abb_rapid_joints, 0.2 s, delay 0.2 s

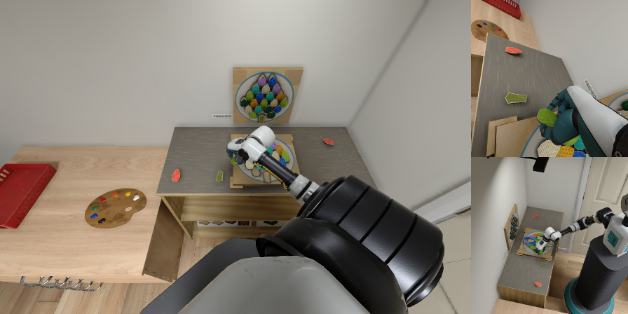R joints -4 34 103 35 -60 -3, 432 -377 80, 0 -1 -100, 99 17 0, 16, tips 15 25 124, 15 69 125, 6 43 68, -10 41 61, -21 40 55. Torso joints 451. Base. Head -40 52. Camera 48 -53 746, 47 -39 -79, -64 -77 0
MoveAbsJ [-4.2,33.9,103.2,35.2,-59.7,-2.7], vmax, fine, tool0;
g_MoveTo 16.0;
Set_thumb [15.1,25.4,123.7];
Set_index [15.2,69.4,125.0];
Set_middle [6.2,43.3,67.9];
Set_ring [-9.7,40.8,60.5];
Set_little [-21.2,40.2,54.6];
Set_torso [450.9];
Set_base [0.0,0.0,0.0];
Set_head [-40.1,51.9];

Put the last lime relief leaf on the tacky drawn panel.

MoveAbsJ [-8.8,52.2,98.7,75.3,-57.2,-42.6], vmax, fine, tool0;
g_MoveTo 0.9;
Set_thumb [15.3,28.3,123.4];
Set_index [15.9,66.0,124.7];
Set_middle [6.2,43.3,68.2];
Set_ring [-9.8,40.7,60.7];
Set_little [-20.9,39.7,54.8];
Set_head [-40.0,51.9];
